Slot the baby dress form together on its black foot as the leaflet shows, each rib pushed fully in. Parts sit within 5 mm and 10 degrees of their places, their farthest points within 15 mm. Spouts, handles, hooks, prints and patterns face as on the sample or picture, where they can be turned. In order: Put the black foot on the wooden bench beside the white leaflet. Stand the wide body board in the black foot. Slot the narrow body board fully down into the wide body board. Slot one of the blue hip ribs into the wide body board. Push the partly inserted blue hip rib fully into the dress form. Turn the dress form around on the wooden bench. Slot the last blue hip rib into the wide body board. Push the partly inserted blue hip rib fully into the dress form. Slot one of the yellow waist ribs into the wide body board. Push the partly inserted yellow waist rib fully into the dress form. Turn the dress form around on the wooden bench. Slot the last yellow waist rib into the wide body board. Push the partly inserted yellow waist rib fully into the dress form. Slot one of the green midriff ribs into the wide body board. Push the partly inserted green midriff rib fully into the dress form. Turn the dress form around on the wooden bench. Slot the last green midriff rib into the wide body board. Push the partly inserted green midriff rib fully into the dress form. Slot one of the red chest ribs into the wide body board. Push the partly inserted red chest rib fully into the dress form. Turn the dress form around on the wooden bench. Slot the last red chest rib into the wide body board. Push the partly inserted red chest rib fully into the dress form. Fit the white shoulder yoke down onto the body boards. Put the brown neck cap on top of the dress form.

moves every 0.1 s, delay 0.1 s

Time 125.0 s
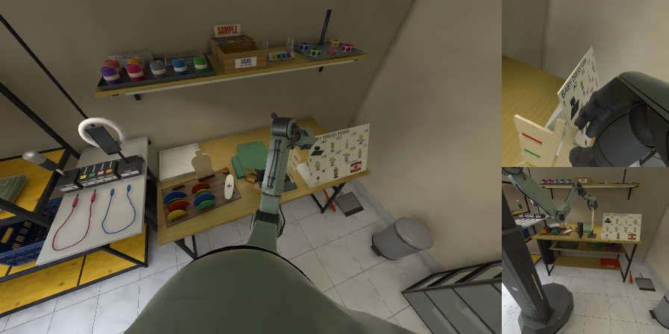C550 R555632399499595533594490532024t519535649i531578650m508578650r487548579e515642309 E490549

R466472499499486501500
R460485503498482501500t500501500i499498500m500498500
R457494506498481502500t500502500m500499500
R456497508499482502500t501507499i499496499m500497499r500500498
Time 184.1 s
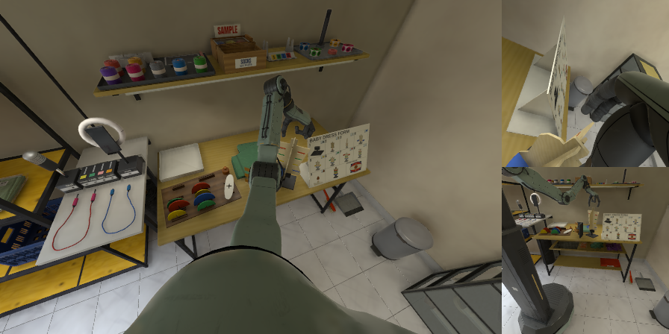C550 R554628413500600502600500501080t519506649i531606650m508605649r487548580e513612333 E490549

R487488512504484501500t500511500i500489500m500489500
R482490510504482502500t500511500i500489500m500489500
R478494508504481503500t500510500i500489500m500489500
R474498505504482503500t500509500i500489500m500489500
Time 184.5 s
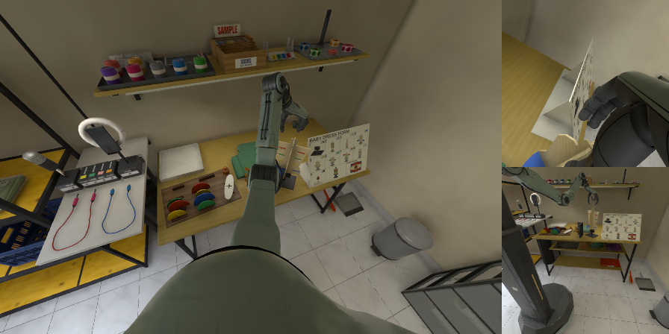C550 R546624418495600507596503527053t520520649i531592650m508591649r487548580e511615331 E490549

R470501502504482504500t500509500i500489500m500489500
R466506498504481505500t500509500i500489500m500489500
R464509495503482505500t500510500i500489500m500489500
R463512492503482505500t500510500i500494500m500496500
